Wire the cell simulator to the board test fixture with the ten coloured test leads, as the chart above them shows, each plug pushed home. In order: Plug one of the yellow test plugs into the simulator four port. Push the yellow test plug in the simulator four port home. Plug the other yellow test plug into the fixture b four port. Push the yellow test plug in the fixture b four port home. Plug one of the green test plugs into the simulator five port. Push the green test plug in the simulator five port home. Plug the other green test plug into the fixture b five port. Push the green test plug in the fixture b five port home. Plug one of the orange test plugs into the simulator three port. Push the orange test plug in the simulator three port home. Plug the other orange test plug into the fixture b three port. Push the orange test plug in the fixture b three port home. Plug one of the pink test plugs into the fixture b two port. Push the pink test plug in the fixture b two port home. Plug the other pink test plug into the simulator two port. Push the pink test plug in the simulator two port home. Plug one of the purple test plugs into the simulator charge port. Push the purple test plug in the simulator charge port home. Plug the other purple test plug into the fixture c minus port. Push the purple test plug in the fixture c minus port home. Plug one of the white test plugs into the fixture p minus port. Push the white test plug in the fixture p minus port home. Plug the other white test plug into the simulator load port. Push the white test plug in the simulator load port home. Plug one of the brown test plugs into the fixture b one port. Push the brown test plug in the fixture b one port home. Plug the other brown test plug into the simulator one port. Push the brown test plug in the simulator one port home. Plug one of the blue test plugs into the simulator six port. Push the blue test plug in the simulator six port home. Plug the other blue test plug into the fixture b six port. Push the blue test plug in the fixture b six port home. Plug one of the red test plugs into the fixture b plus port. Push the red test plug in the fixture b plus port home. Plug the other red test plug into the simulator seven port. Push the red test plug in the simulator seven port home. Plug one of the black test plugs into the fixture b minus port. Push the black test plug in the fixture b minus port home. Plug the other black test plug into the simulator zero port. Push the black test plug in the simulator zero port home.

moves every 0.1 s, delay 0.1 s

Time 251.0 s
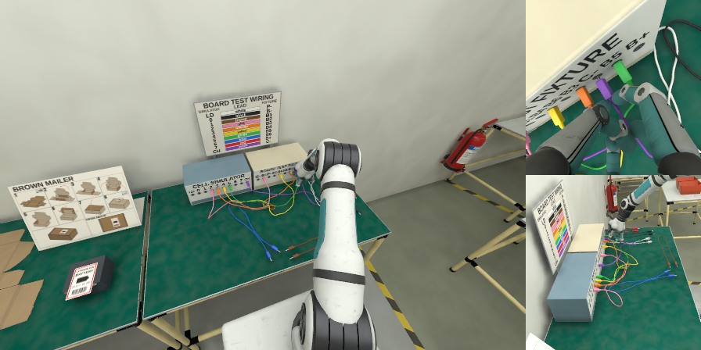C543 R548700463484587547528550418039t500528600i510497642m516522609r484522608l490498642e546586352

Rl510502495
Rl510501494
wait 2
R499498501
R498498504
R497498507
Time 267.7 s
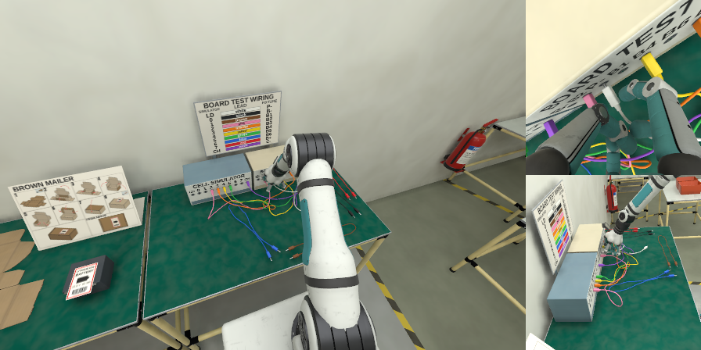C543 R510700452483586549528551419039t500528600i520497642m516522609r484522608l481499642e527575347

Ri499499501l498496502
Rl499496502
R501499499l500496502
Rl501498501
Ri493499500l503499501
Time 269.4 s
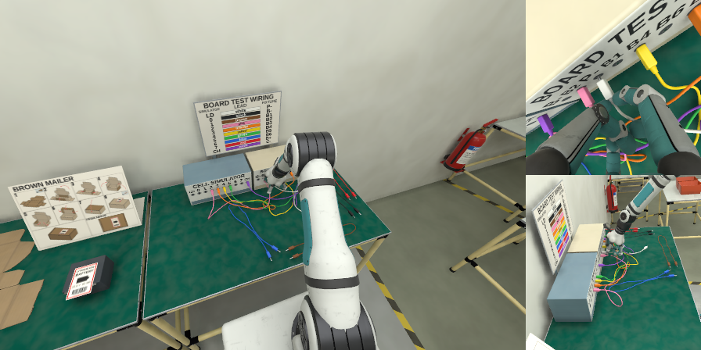C543 R511700450484587547528550418039t500528600i510498643m516522609r484522608l490498643e527575347

R499498504
R498498507
R497498509
R497498510
R497498510l510496495
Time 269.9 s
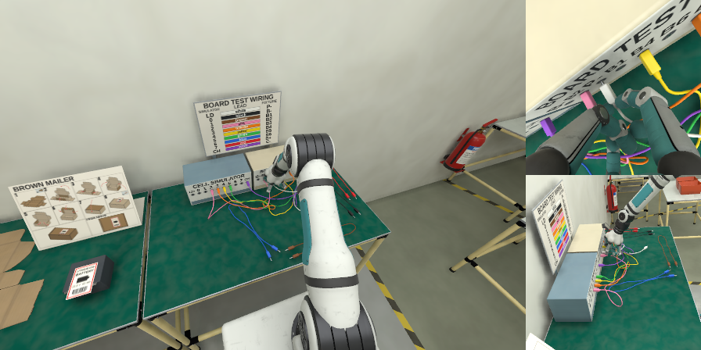C543 R510699453484587547529549418039t500528600i510505641m516522609r484522608l490505641e527577349

R497497509i491493496l509494496
R497496509i491491497l509492497
hold
R498497506
R499497506
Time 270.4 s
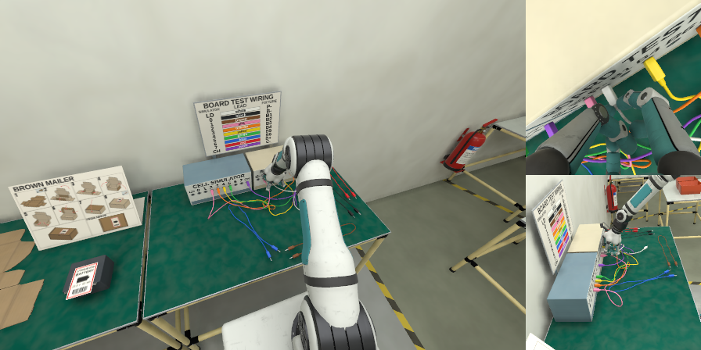C543 R509699455484587547529549418039t500528600i510506641m516522609r484522608l490506640e526578349

R499499506
R498500506
R498501505
R500501501
R501500497
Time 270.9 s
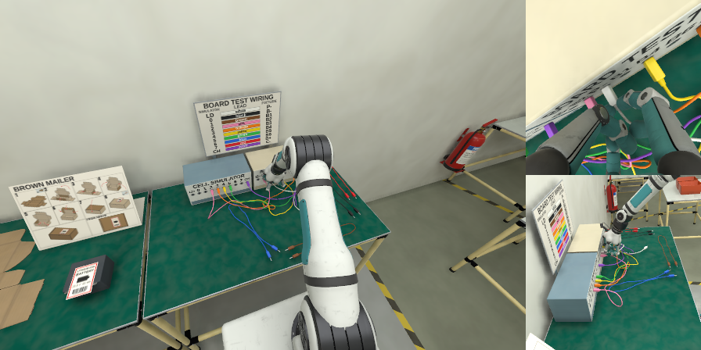C543 R509699455484587547529550418039t500528600i510506641m516522609r484522608l490505640e526578350

R502500495
R502499494
R502499495
hold
hold
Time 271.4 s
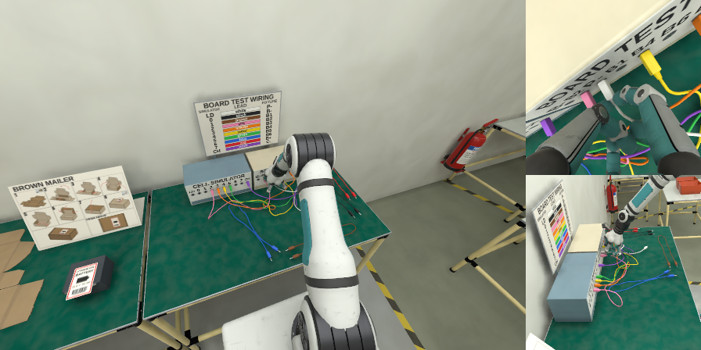C543 R510699452484587547528550418039t500528600i510498643m516522609r484522608l490498642e527576348

Rl509501495
hold
hold
R501498499l509501494
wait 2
Ri506498500l494498500
hold
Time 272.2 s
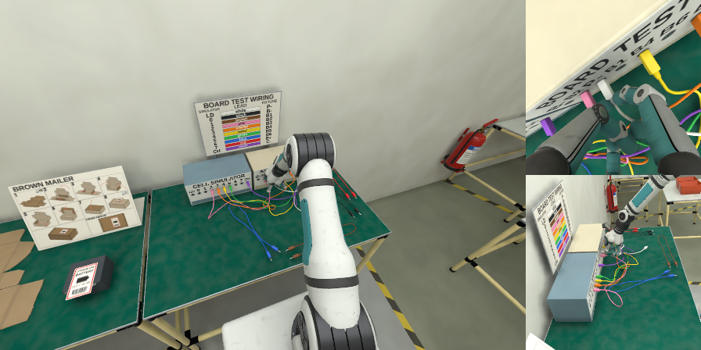C543 R510699452484587547528550418039t500528600i510498643m516522609r484522608l490498643e527576348

Ri506498500l494498500
Ri506498500l494498500
Ri504498502l495498502
Ri502499503l498499503
Ri498500502l502500502
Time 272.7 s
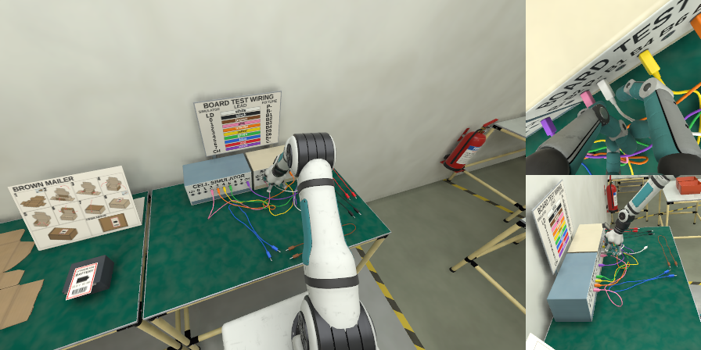C543 R510699452484587547528550418039t500528600i519495644m516522609r484522608l482495643e527576348

Ri499500502l505500500
Rl506500500
Rl500499502
Rl497499503
hold
R501498498l496500501
